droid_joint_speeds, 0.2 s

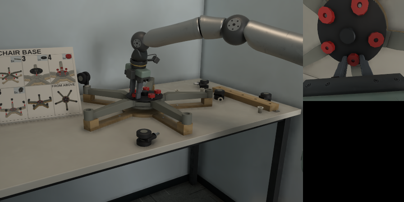R joints 5 70 27 38 -31 67 -63, 798 38 85, 17 -4 -99, -96 23 -17, 29. Torso joints 459. Camera 75 974 427, 54 -79 -30, -82 -57 1

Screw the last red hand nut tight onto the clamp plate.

[-0.08, -0.04, -0.29, 0.00, 0.31, -0.04, 1.82, 1.00, 0.000]
